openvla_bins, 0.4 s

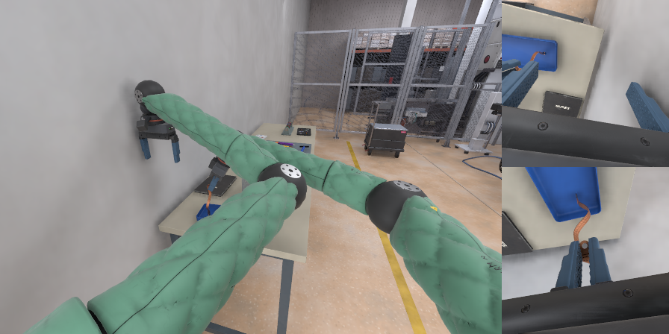R -151 77 848, -45 78 44, -17 41 -90, 10. L -312 -35 763, 0 91 41, -96 -11 26, 110. Camera 573, 0 -91 -41

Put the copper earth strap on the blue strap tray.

169 167 138 118 150 80 1 128 128 128 128 128 128 255
